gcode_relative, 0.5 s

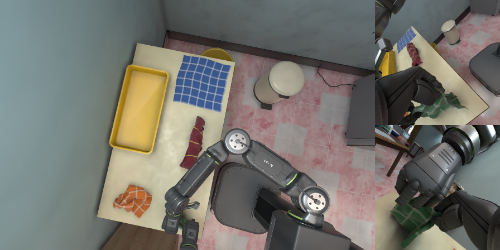R 489 61 94, -1 27 -96, -4 96 27, 0, tips 14 38 102, 20 46 106, 4 45 105, -10 40 103, -24 42 92. L 409 58 93, -2 27 -96, -5 96 27, 0, tips 10 -41 101, 20 -42 105, 6 -48 107, -11 -40 103, -23 -40 92. Base. Camera 525 -288 995, 2 -7 -100, -97 -26 0

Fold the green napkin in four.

T1 G91 G1 X-0.4 Y-27.0 Z-22.9 A4.0 B0.2 C-0.1 S0.0
T2 G91 G1 X-0.6 Y-26.8 Z-21.8 A4.2 B0.2 C-0.1 S0.0
